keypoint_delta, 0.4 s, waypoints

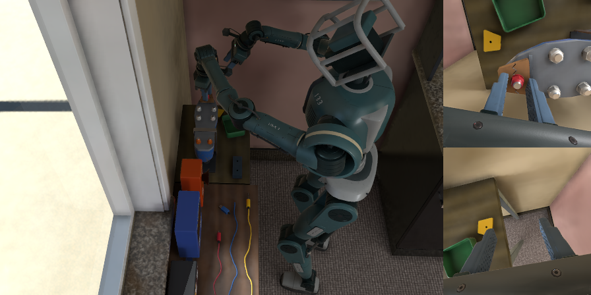R 11 1346 1428, -51 86 2, 4 0 100, 60. L -66 1341 1257, 0 100 1, -35 1 -94, 26. Base. Camera 1529, -1 80 60, 100 1 0

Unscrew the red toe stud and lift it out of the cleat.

R500500500 L500500500510500525491500476 B500500500
